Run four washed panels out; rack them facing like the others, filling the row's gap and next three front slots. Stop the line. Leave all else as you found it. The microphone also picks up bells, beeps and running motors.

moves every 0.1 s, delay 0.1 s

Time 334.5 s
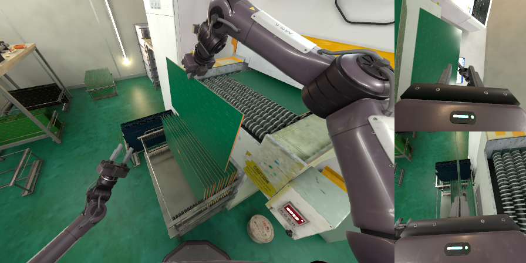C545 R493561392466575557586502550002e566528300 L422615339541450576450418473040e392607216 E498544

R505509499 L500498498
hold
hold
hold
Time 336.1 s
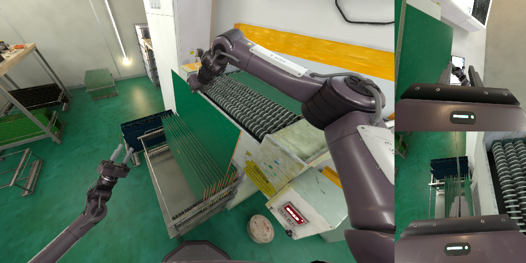C545 R496579394467574558587500549002e571537302 L422615339541450576450418473040e393607216 E498544

R503537495e509518500
R503537495501500501500e507517501 Le498499504
R502533495
R503529496500500500500
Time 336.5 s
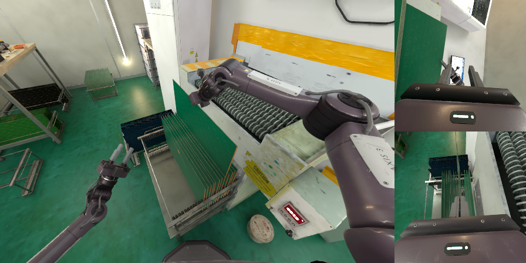C545 R497596393466572560587500549002e577545302 L422615339541450576450418473040e392607217 E498544

R502525497
R502521497
R503515495
R504510493
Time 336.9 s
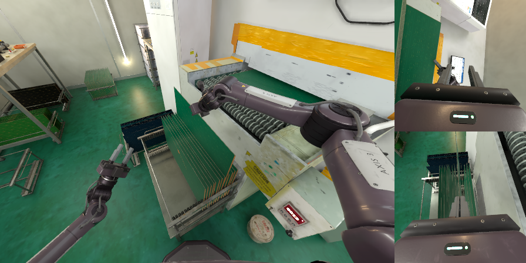C545 R497608392466572560587500549002e578551302 L422615339541450576450418473040e392606217 E498544

R504510494
R502513497
R499518500499499500500
R498521502
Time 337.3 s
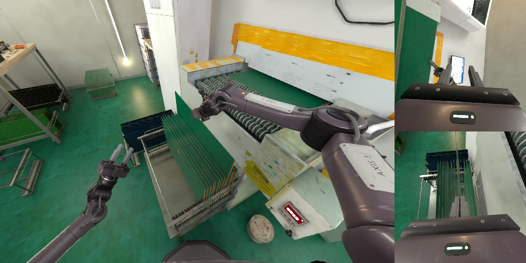C545 R498615391466572560587500550002e579554302 L422615339541450576450418473040e392606217 E498544

R498523504498500499500
R498525503
R498526503499500499500
R500528501499500499500
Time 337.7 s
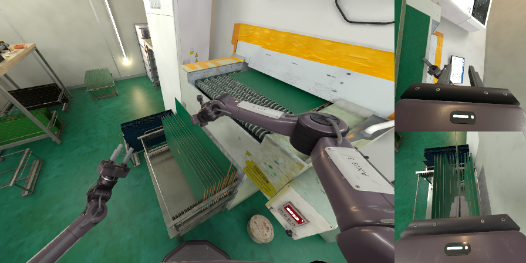C545 R496626394466574558587500550002e575559303 L422615339541450576450418473040e392606217 E498544

R501528500
R501529499
R501528498
R501525498
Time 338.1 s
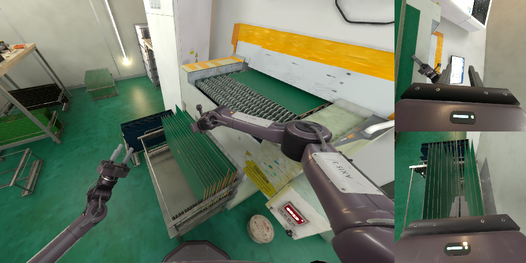C545 R496641395467574558587500550002e571566303 L422615339541450576450418473040e392606217 E498544

R501522498
R501520498
R501517499
R501514498
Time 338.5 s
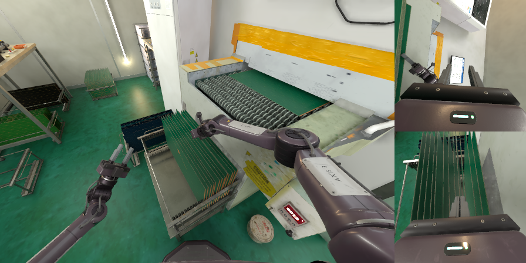C545 R496651395467574558587500550002e568572302 L422615339541450576450418473040e392606217 E498544

R501509498
R501504498
R501501498
hold
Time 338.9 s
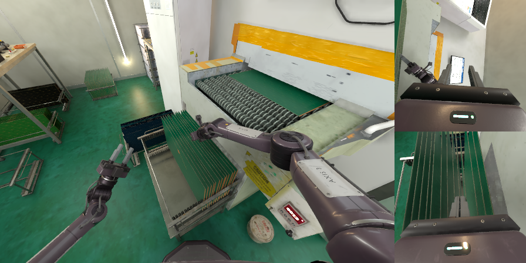C545 R496656395467575558587500550002e565574302 L422615339541450576450418473040e392606217 E498544

hold
R501498499
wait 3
R501497498
hold
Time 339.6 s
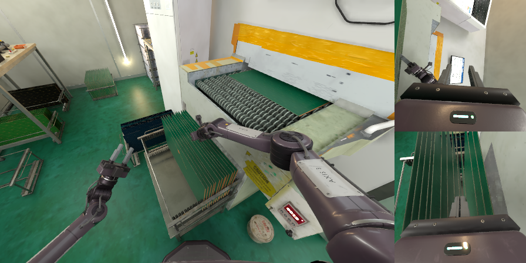C545 R496655395467575558587500550002e565574302 L422615339541450576450418473040e392606217 E498544

hold
hold
R501497498
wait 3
R501499499500500500510
R501499499500500500507
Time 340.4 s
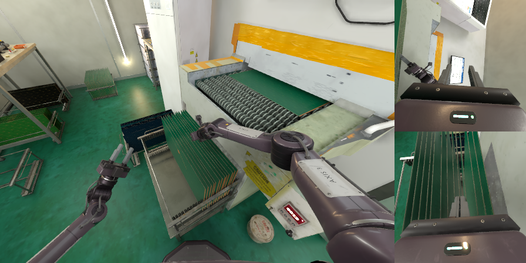C545 R496655394467575558587500550002e566574302 L422615339541450576450418473040e392606217 E498544

hold
hold
R501498498
R501488499
